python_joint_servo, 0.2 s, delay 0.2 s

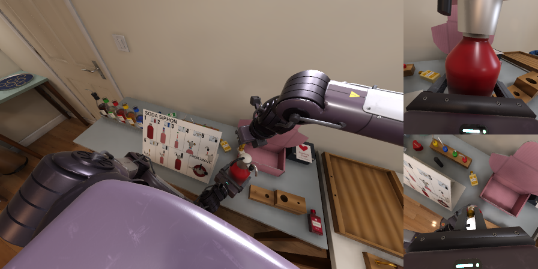R joints 108 19 -99 108 -68 1 -42, 457 43 306, 25 23 -94, 68 -73 0, 16. L joints 23 29 -101 97 71 -20 -150, 435 9 107, 94 -30 -17, -30 -95 0, 93. Torso joints 842. Base. Camera 121 37 726, 53 31 -79, 49 -87 0
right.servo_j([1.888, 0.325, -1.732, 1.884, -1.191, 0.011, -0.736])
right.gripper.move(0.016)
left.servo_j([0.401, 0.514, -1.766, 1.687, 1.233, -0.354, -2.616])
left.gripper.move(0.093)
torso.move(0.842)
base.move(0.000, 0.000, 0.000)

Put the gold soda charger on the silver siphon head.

right.servo_j([1.887, 0.322, -1.732, 1.882, -1.190, 0.011, -0.736])
right.gripper.move(0.033)
left.servo_j([0.402, 0.515, -1.765, 1.689, 1.231, -0.355, -2.616])
left.gripper.move(0.110)
